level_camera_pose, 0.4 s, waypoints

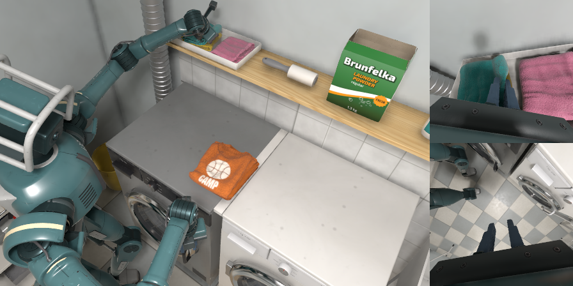R -72 983 445, 1 100 -1, 97 0 25, 26. L -9 713 1226, 27 63 73, 67 42 -61, 9. Base. Camera 1998, 1 75 66, 100 -1 0
R482746361501600499597500525026 L498678556527563573567542439009 B500500500

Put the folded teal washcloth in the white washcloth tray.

L498678556527564572566542438032
